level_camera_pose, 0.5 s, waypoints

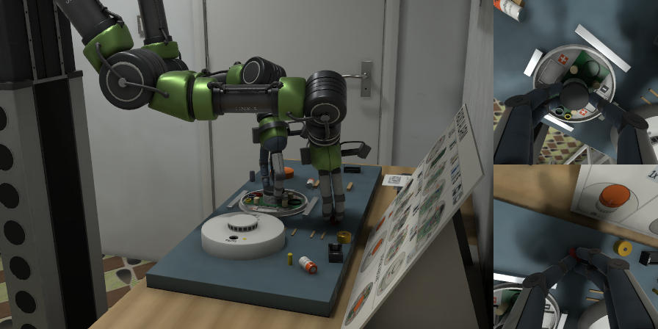R 153 382 952, 10 99 -12, 3 -12 -99, 0, tips 0 -7 146, 12 9 147, -12 3 145. L 50 364 1061, 2 100 1, 18 1 -98, 36, tips 0 26 144, 12 -26 146, -12 -27 146. Base. Camera 431, -1 28 96, 100 3 0
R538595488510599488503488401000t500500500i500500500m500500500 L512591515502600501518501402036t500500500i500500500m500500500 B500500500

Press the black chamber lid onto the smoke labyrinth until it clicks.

R538596488510599488504488401000t500505498i500492497m500499499 L512594516502600501517501402021t500472489i500523492m500524492
